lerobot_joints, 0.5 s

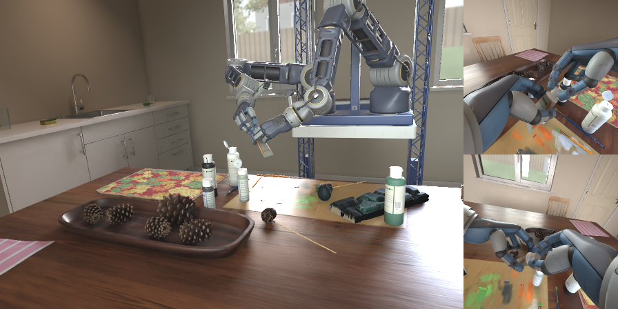R joints 96 81 83 133 59 -30 -89, 626 -262 233, 27 57 -77, 93 -36 6, 9, tips 12 28 104, 20 50 105, 5 51 105, -8 36 49. L joints -29 48 -6 107 -67 -49 94, 639 -240 205, -38 -67 -64, -88 48 2, 26, tips 13 -19 104, 20 -56 105, 5 -58 105, -9 -36 47. Torso joints 596. Camera 1618 125 416, -88 -42 -24, -41 91 -7
{"right_j1.pos": 96.5, "right_j2.pos": 81.2, "right_j3.pos": 82.7, "right_j4.pos": 133.2, "right_j5.pos": 59.1, "right_j6.pos": -29.6, "right_j7.pos": -89.2, "right_grip.pos": 12, "right_thumb_x.pos": 12.3, "right_thumb_y.pos": 28.1, "right_thumb_z.pos": 104.1, "right_index_x.pos": 19.6, "right_index_y.pos": 49.8, "right_index_z.pos": 105.1, "right_middle_x.pos": 5.3, "right_middle_y.pos": 50.5, "right_middle_z.pos": 105.3, "right_ring_x.pos": -8.2, "right_ring_y.pos": 35.5, "right_ring_z.pos": 49.3, "left_j1.pos": -29.2, "left_j2.pos": 47.7, "left_j3.pos": -6.1, "left_j4.pos": 107.2, "left_j5.pos": -66.6, "left_j6.pos": -48.5, "left_j7.pos": 94.1, "left_grip.pos": 32, "left_thumb_x.pos": 13.0, "left_thumb_y.pos": -18.9, "left_thumb_z.pos": 104.2, "left_index_x.pos": 19.8, "left_index_y.pos": -56.3, "left_index_z.pos": 104.9, "left_middle_x.pos": 5.1, "left_middle_y.pos": -58.2, "left_middle_z.pos": 105.2, "left_ring_x.pos": -8.6, "left_ring_y.pos": -35.8, "left_ring_z.pos": 46.6, "t1.pos": 596.0}

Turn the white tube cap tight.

{"right_j1.pos": 86.8, "right_j2.pos": 76.1, "right_j3.pos": 88.8, "right_j4.pos": 131.5, "right_j5.pos": 74.5, "right_j6.pos": -59.0, "right_j7.pos": -53.7, "right_grip.pos": 0, "right_thumb_x.pos": 13.2, "right_thumb_y.pos": 35.9, "right_thumb_z.pos": 102.3, "right_index_x.pos": 19.6, "right_index_y.pos": 45.8, "right_index_z.pos": 104.0, "right_middle_x.pos": 5.4, "right_middle_y.pos": 45.5, "right_middle_z.pos": 103.3, "right_ring_x.pos": -8.2, "right_ring_y.pos": 36.0, "right_ring_z.pos": 47.8, "left_j1.pos": -29.2, "left_j2.pos": 47.8, "left_j3.pos": -6.1, "left_j4.pos": 107.1, "left_j5.pos": -66.4, "left_j6.pos": -48.6, "left_j7.pos": 93.9, "left_grip.pos": 14, "left_thumb_x.pos": 14.3, "left_thumb_y.pos": -32.9, "left_thumb_z.pos": 101.3, "left_index_x.pos": 19.0, "left_index_y.pos": -50.0, "left_index_z.pos": 103.2, "left_middle_x.pos": 4.9, "left_middle_y.pos": -50.3, "left_middle_z.pos": 103.0, "left_ring_x.pos": -8.5, "left_ring_y.pos": -35.3, "left_ring_z.pos": 47.0, "t1.pos": 597.2}
